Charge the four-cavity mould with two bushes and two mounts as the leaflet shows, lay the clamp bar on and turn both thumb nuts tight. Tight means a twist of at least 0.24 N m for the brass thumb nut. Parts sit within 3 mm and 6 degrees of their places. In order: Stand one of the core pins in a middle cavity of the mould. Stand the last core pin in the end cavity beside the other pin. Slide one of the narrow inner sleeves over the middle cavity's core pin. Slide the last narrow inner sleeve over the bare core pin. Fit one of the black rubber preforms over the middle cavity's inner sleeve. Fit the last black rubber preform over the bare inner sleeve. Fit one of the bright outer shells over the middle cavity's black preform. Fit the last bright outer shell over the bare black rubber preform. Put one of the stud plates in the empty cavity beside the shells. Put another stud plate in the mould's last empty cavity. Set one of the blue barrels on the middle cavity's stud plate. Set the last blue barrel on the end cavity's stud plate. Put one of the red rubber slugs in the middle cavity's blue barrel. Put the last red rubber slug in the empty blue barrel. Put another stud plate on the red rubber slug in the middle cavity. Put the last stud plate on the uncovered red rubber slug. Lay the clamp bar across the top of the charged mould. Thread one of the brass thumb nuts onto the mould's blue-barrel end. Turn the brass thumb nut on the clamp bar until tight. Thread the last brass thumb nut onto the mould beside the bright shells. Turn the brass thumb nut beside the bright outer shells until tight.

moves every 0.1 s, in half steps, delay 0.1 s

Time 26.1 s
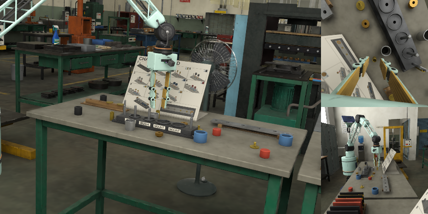C513 R503603698500600500412500453046e414444676

hold
hold
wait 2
R502518500
R502534500
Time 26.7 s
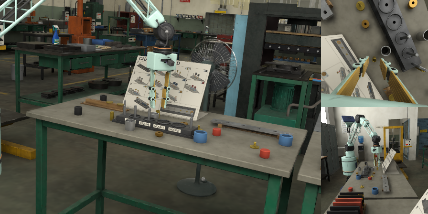C513 R503602698500600500412500453046e414443676

R502542500
R500534500
R500524500
R500518500
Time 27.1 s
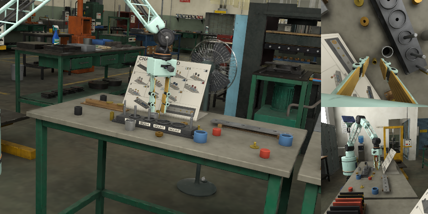C513 R503610698500600499412500453046e417447677

hold
hold
hold
R500500500500500500464
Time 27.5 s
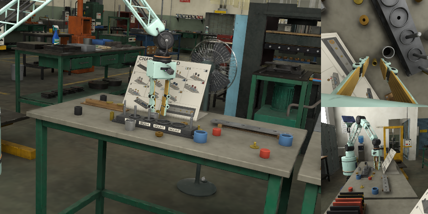C513 R503612698500600500412500453046e418448677

hold
hold
hold
hold
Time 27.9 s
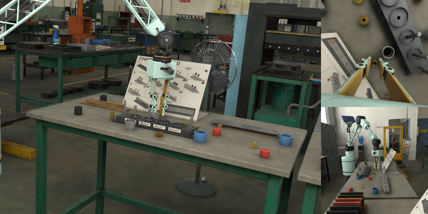C513 R503612698500600500412500453021e418448677

hold
hold
hold
R500492500
R500482500
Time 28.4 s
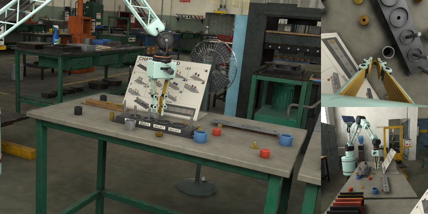C513 R503612698500600500412500453017e418448677

R499464494
R496450483500498500500
R488436459502484500500
R483432436502468502500
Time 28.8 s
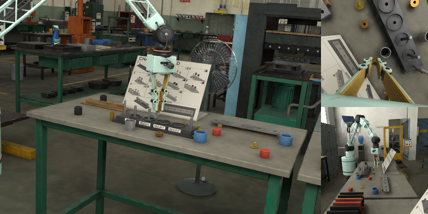C513 R503604696501600500413501452017e415444676

R477438417500456502500
R476448409498450502500
R474456407498448502500
R476462409498450504500
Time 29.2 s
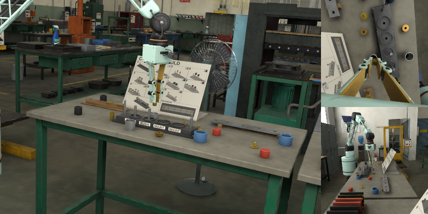C513 R498591678502600501433502426017e406434665

R478476421498460504500
R485490438498470504500
R490508465496484502500
R496516485
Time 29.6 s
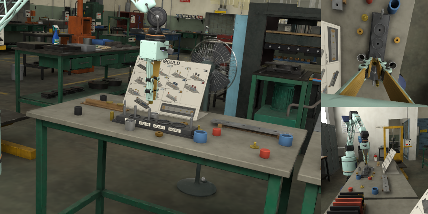C513 R494587663500600501456501410017e401429656

R500514498
hold
R500500500
hold
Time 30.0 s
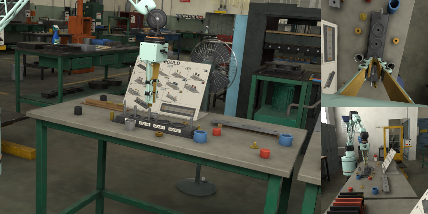C513 R494589662500600500456500410017e402430656

hold
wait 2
R500502500
R500504500
R500506500
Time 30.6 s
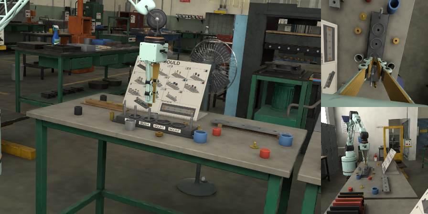C513 R494589662500600500456500410017e402430655

R500508500
R500512500
R500512500
R500512500
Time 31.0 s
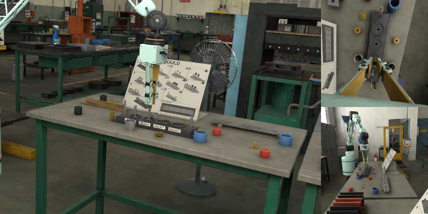C513 R494591662500600500456500410017e403431656

R500510500
R500512500
R500510500
R500512500
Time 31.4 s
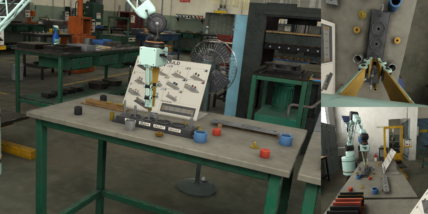C513 R494594662500600500456500410017e405432656

R500510500
R500512500
R498510500
R500512500
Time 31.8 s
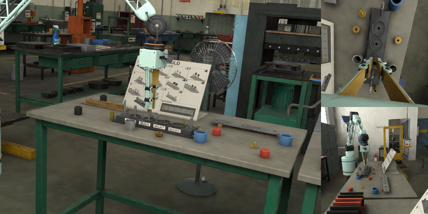C513 R494596662500600500456500410017e406433656

R500512500
R500512500
R500512500
R500510500
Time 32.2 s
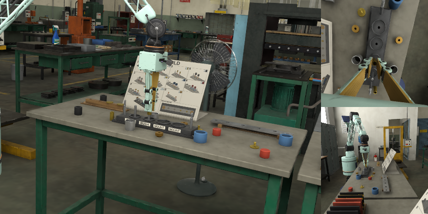C513 R494599662500600500456500410017e407434656

R500512500
R500510500
R500512500
R500510500
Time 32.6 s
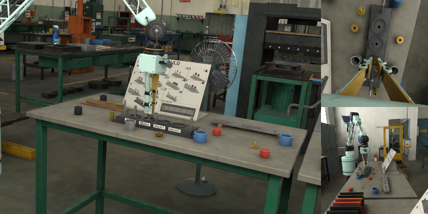C513 R494601662500600500456500410017e408435656

R500510500
R500510500
R500512500
R500510500
